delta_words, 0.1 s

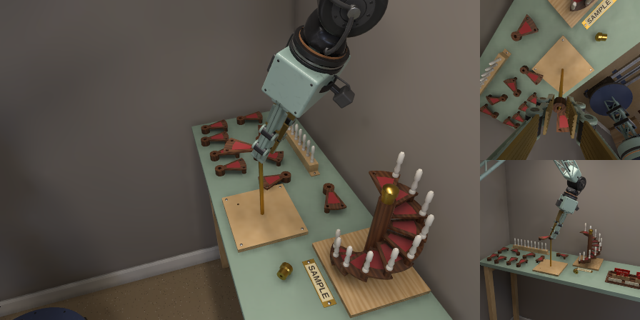R 29 419 556, -32 91 25, -61 0 -79, 27. Base. Camera 652, -4 63 78, 100 7 0

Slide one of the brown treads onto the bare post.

R down 23 tipaway 0 close 27 B500500500
